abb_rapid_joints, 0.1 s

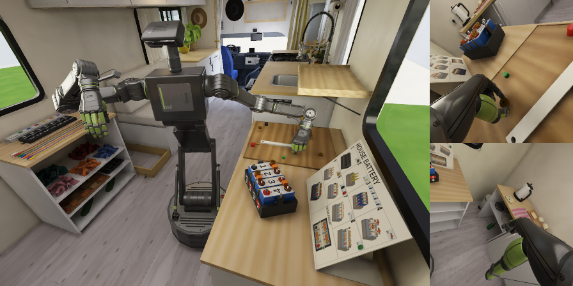R joints 86 63 -46 129 -92 95 -139, 379 -210 382, 0 -1 -100, 92 39 0, 96, tips 15 -12 123, 21 106 124, 4 106 125, -13 107 122, -28 104 102. L joints -44 39 69 70 90 -93 -97, 74 635 25, 0 0 -100, -84 55 0, 10, tips 15 -29 125, 15 -64 126, 6 -43 74, -10 -40 66, -21 -39 60. Torso joints 457. Base. Camera 1005 282 726, -82 -10 -56, -7 100 -7
T_ROB_R: MoveAbsJ [85.9,62.5,-46.4,128.9,-91.7,95.1,-139.2], vmax, fine, tool0;
T_ROB_R: g_MoveTo 96.0;
T_ROB_R: Set_thumb [15.0,-12.1,123.1];
T_ROB_R: Set_index [21.1,105.7,124.2];
T_ROB_R: Set_middle [4.0,106.3,125.3];
T_ROB_R: Set_ring [-12.5,106.7,121.6];
T_ROB_R: Set_little [-28.1,104.4,102.2];
T_ROB_L: MoveAbsJ [-43.7,39.0,69.4,69.5,90.5,-93.3,-97.2], vmax, fine, tool0;
T_ROB_L: g_MoveTo 10.2;
T_ROB_L: Set_thumb [14.8,-28.6,124.6];
T_ROB_L: Set_index [15.4,-64.1,126.1];
T_ROB_L: Set_middle [5.9,-43.5,73.8];
T_ROB_L: Set_ring [-10.4,-40.4,65.9];
T_ROB_L: Set_little [-21.2,-38.9,59.6];
Set_torso [457.2];
Set_base [0.0,0.0,0.0];

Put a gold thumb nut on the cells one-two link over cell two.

T_ROB_R: Set_thumb [14.9,-12.0,123.1];
T_ROB_L: MoveAbsJ [-43.7,39.0,69.4,69.5,90.4,-93.3,-97.3], vmax, fine, tool0;
T_ROB_L: g_MoveTo 0.0;
T_ROB_L: Set_thumb [15.3,-33.2,123.4];
T_ROB_L: Set_index [15.9,-58.6,124.1];
T_ROB_L: Set_middle [5.9,-43.6,73.8];
T_ROB_L: Set_ring [-10.0,-40.6,65.4];
T_ROB_L: Set_little [-21.0,-39.3,58.6];
Set_base [-0.1,0.0,0.0];
